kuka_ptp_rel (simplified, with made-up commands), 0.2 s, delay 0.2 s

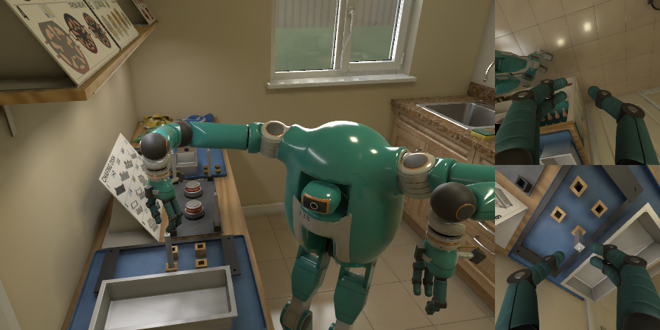R joints 84 74 -51 95 -84 104 131, 483 -316 193, 0 0 -100, 0 100 0, 38, tips 0 -28 145, 12 26 146, -12 27 146. L joints 82 99 -54 122 -71 94 73, 357 347 199, 0 1 -100, 89 47 0, 31, tips 0 25 145, 12 -24 147, -12 -24 147. Torso joints 471. Base. Camera 1014 376 775, -72 -54 -43, -59 80 -1

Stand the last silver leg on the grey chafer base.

R: PTP_REL {A1 -1.85, A2 -0.22, A3 -0.52, A4 0.63, A5 -1.20, A6 -1.95, A7 -0.11}
R: GRIP(37.8)
L: GRIP(31.4)
